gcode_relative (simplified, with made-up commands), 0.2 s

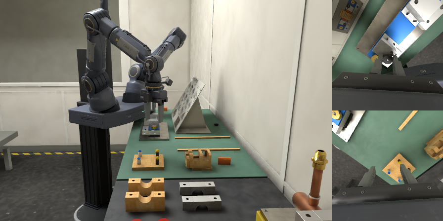R 476 -312 161, 0 0 -100, 97 -22 0, 62. L 267 7 101, 0 0 -100, -42 -91 0, 24. Base. Camera 1017 -1212 449, -46 86 -24, 88 47 0

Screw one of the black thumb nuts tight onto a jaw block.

T2 G91 G1 X0.0 Y0.0 Z0.0 A0.0 B0.0 C-23.3 S0.0
